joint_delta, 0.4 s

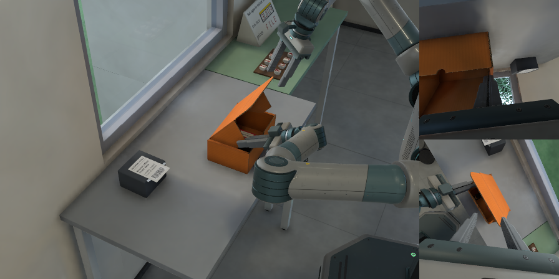R joints 131 34 -102 113 -72 82 36, 557 -123 313, 31 4 -95, 62 -76 18, 65. L joints 97 22 -111 131 20 -89 110, 632 16 122, 88 -18 -45, 19 98 -2, 2. Torso joints 575. Base. Camera 401 1252 1236, 20 -72 -66, -96 -27 0

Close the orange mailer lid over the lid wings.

R421409516257537584089500 L501501502500506502500501 T499 B500500500
